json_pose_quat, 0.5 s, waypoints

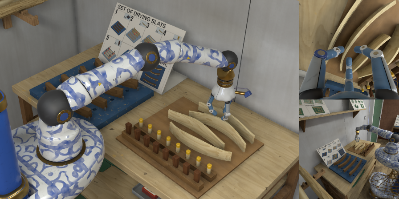R 677 -210 99, 4 1 -100, -100 3 -4, 30, tips 0 -23 147, 20 12 146, -20 11 146. Base. Camera -576 -957 1240, 59 53 -60, 68 -73 2
{"arm": {"position": [0.677, -0.210, 0.099], "rotation": [0.019, -0.695, 0.719, -0.012], "gripper": 0.030, "thumb": [0.000, -0.023, 0.147], "index": [0.020, 0.012, 0.146], "middle": [-0.020, 0.011, 0.146]}, "base": [0.000, 0.000, 0.000]}

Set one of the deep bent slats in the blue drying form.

{"arm": {"position": [0.674, -0.215, 0.067]}, "base": [-0.001, 0.000, 0.000]}
